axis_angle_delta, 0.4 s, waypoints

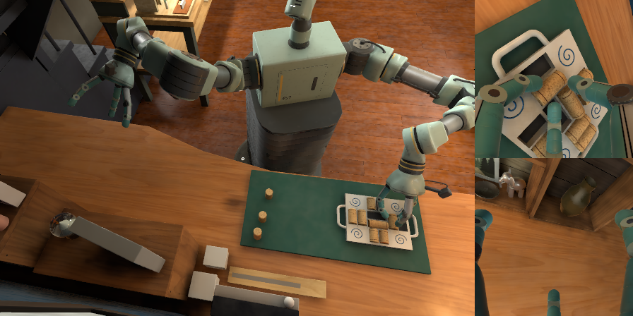R 202 -616 268, 69 -53 -49, -61 -79 -2, 142, tips 0 -82 147, 71 41 147, -71 41 147. L 580 168 51, 60 -19 -78, 74 -25 63, 34, tips 0 27 147, 22 -11 147, -21 -11 147. Base. Camera 754 -289 849, -50 3 -87, 16 99 -5

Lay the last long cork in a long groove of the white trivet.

right position: 0.0 0.0 0.0; rotation: 0.94 -0.31 -0.14 0.1
left position: -0.5 -4.0 3.9; rotation: 0.48 -0.25 -0.84 29.7; gripper: 3.8; thumb: 0.0 0.0 0.0; index: 0.2 -0.2 0.0; middle: -0.2 -0.2 0.0
base: 0.0 0.0 0.0
